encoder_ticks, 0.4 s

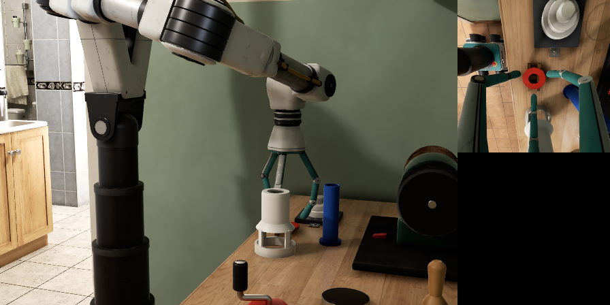R joints 76 24 -101 96 -105 75 -76, 430 5 38, 0 0 -100, 87 -48 0, 65, tips 0 -39 199, 33 20 199, -34 20 200. Torso joints 496. Camera 770 -1193 384, -37 92 -16, 93 37 0
2913,2323,896,3139,851,2900,1184,65,0,-39,199,33,20,199,-34,20,200,496

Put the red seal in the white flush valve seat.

2895,2316,889,3117,837,2884,1187,72,0,-42,199,37,21,199,-37,21,200,496
